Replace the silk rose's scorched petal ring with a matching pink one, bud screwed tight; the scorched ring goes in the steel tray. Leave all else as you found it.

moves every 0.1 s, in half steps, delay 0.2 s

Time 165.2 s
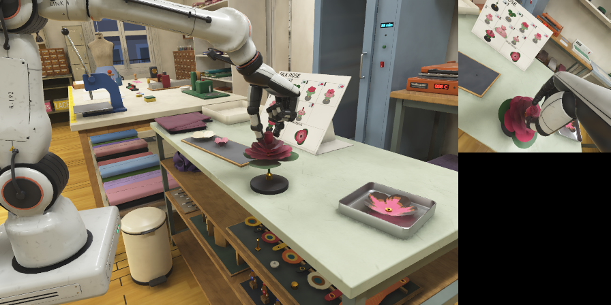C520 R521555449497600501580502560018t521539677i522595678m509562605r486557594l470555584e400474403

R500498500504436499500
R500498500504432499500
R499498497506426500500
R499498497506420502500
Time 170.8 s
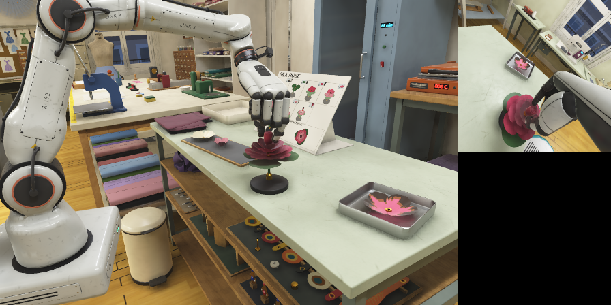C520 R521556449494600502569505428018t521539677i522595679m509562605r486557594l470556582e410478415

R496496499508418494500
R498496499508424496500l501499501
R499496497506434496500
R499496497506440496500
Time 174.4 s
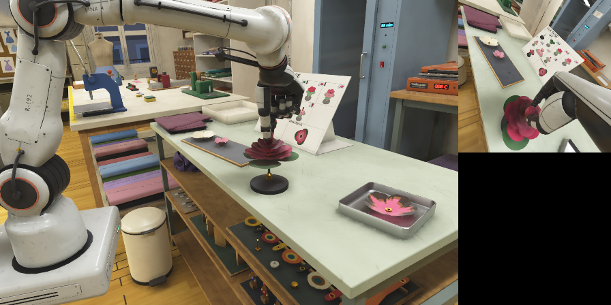C520 R521555449494600503553501585008t520545676i522586678m510563592r486558581l470558573e410477403

R496500501496560499500
R496500501496556499500r499502499l500501500
R494500500496552499500
R496502501496550501500
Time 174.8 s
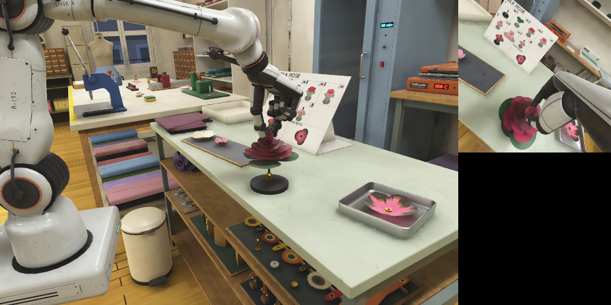C520 R521555449495600503585502552009t520544676i522586678m510564589r486560580l469559572e399474403

R496502501496550501500
R496502501496550501500t504510498
R496502501496552501500
R496502501495556503500
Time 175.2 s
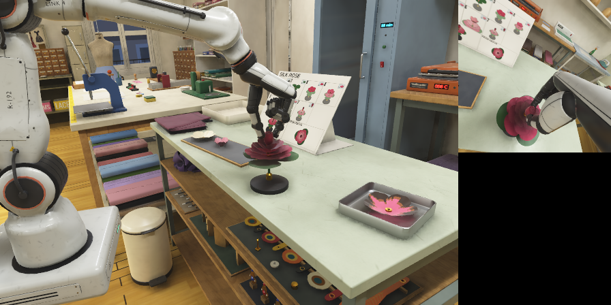C520 R521555449496600504599503517009t521545677i522586678m510564589r485561580l469560572e395474403

R496502501495558503500
R497502501495570503500
R497502501494580504500
R497502501492584504500
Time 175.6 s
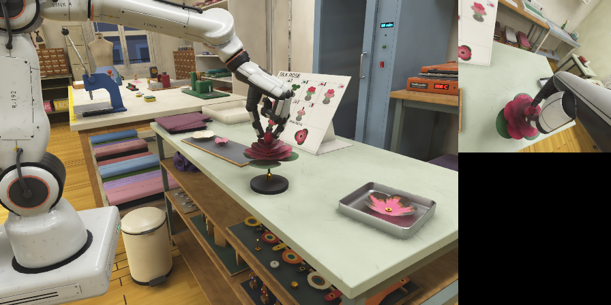C520 R521555448497600504595505470009t522545677i522586678m510564589r485561580l469560572e398474406

R499502502492588504500
R499502502494588506500
R499502502494586506500
R499502502494582506500t502508498i501494499
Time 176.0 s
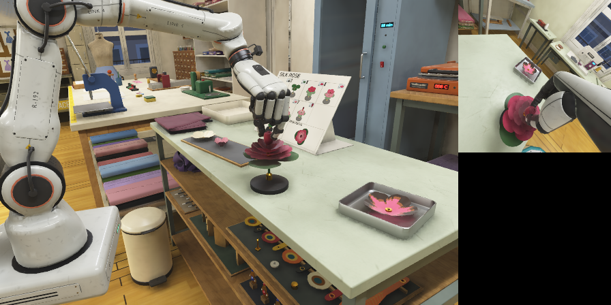C520 R521555448497600504557505418009t522545677i522586678m510564589r485561580l469560572e412479416

R499502502496566505500t501503499i500498499
R500502500496548505500t500499500i500500499
R500502500499526504500t500498500i500501499
R501502498499512502500t501497500i500501500
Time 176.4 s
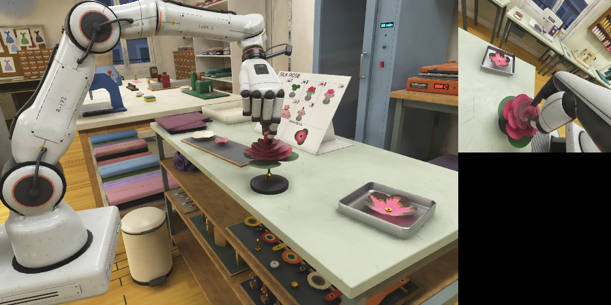C520 R521555449497600503509503400010t521544677i522587678m510564589r485561580l469560572e427487425

Ri500501500
Rt500495500i499504500m500499502r500499502l500499502
Rt499497500i499505500m500500503r501496505l500500504
Rm499499510r500497509l501498505
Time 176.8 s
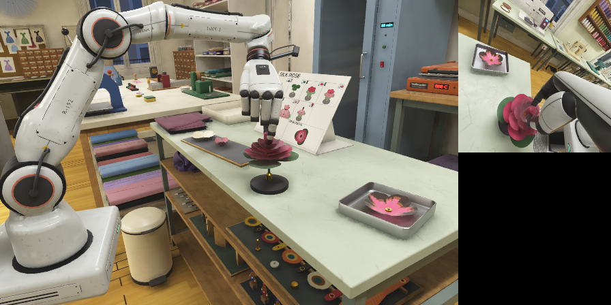C520 R521555449497600503503503400014t522541677i522589678m510564589r485561580l469560572e429489426

R498496499500498500500i500501500m499499507r500499506l502497508
R498498499502484501500m500497507r500500504l501497506
R497498497503464499500i500499500m500498506r500500503l501498504
R497498495503442497500r500500503l500500502
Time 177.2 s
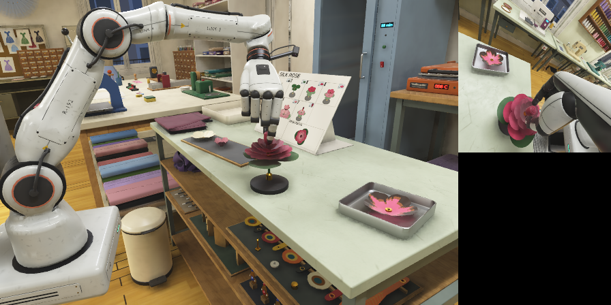C520 R521555449496600503508503400018t521539677i521595678m509561598r486558588l470556581e428488426

R497496497505426497500r500500503l501500502
R498496499505418497500m500501502r500500503
R498496499506414496500
R496498499506410494500m500501502l500500501
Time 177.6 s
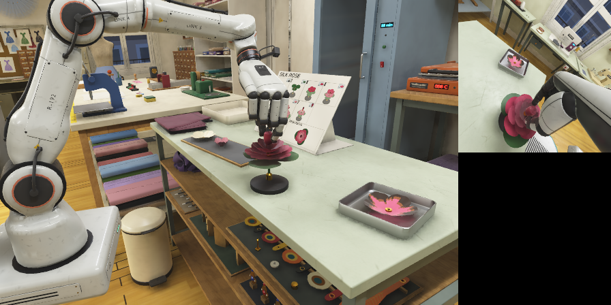C520 R521555449494600502557505418017t521539677i521595678m509560603r486557592l470556584e414479417

R496496499508406494500m500502502
R496496499508412494500
R499496497508424494500
R499496497508434494500
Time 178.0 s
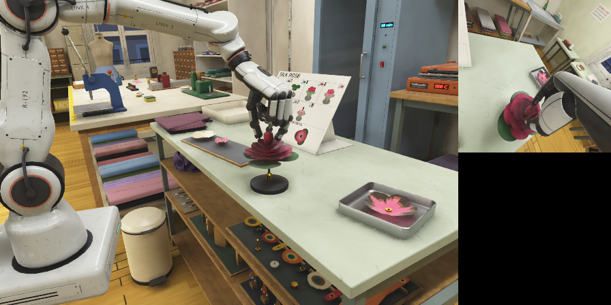C520 R521555449494600501596506474018t521539677i521594678m509561605r486557593l470556585e400474407

R499496497506444496500
R499496497506448496500
R499496497508450496500
R499496497507450498500
